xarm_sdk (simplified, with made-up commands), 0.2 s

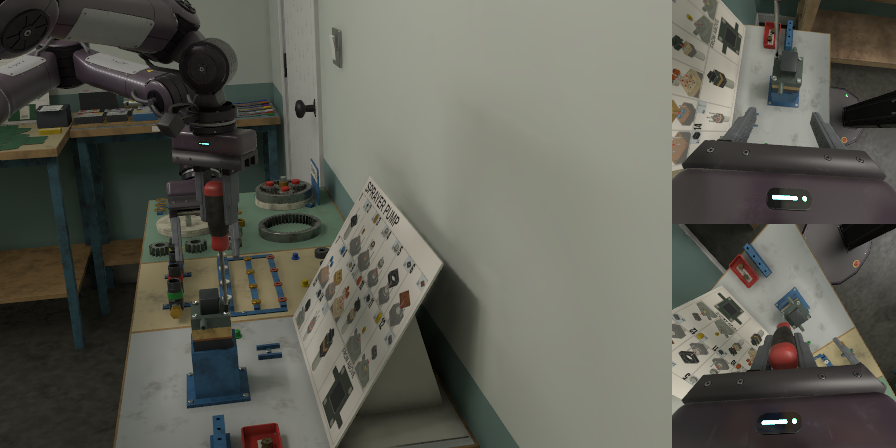R 486 41 295, -1 -1 -100, -86 50 1, 29. L 456 167 187, 4 -57 -82, -100 -7 0, 78. Base. Camera 548 -1034 646, 9 94 -33, 99 -11 -3
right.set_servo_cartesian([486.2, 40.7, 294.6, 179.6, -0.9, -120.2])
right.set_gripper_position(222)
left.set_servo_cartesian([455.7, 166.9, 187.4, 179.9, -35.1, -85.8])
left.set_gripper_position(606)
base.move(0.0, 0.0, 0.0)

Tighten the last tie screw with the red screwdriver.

right.set_servo_cartesian([486.1, 40.5, 294.9, 179.8, -0.8, -120.3])
right.set_gripper_position(1)
left.set_servo_cartesian([455.4, 166.6, 187.8, 180.0, -35.1, -85.8])
base.move(0.0, 0.1, 0.0)
